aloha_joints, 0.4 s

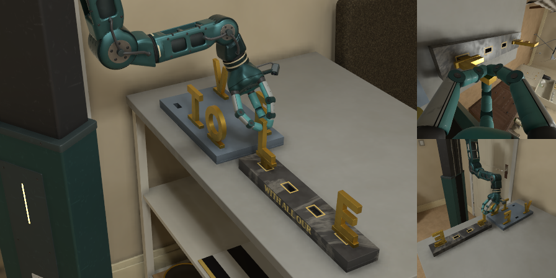R joints 34 2 93 -10 -73 109, 307 -309 135, -35 -65 -67, -75 -23 62, 4, tips 0 -5 152, 5 3 153, -17 10 151. Torso joints 833. Base. Camera -932 -859 895, 75 42 -51, 49 -87 -1
[0.602, 0.035, 1.616, -0.176, -1.270, 1.911, 0.03, 0.000, -0.005, 0.152, 0.005, 0.003, 0.153, -0.017, 0.010, 0.151, 0.833, 0.000, 0.000, 0.000]

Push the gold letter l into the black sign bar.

[0.603, 0.039, 1.547, -0.179, -1.207, 1.921, 0.29, 0.000, 0.028, 0.126, -0.034, -0.020, 0.111, 0.020, -0.012, 0.120, 0.833, 0.000, 0.000, 0.000]
